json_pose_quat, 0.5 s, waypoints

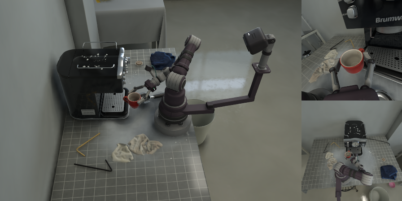R 60 167 118, -50 81 -29, 85 52 0, 60. Camera -843 165 1001, 70 -5 -71, -8 -100 0
{"arm": {"position": [0.060, 0.167, 0.118], "rotation": [0.518, -0.392, -0.702, -0.291], "gripper": 0.060}}

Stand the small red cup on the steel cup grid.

{"arm": {"position": [0.109, 0.179, 0.114], "rotation": [0.447, -0.530, -0.606, -0.391], "gripper": 0.041}}
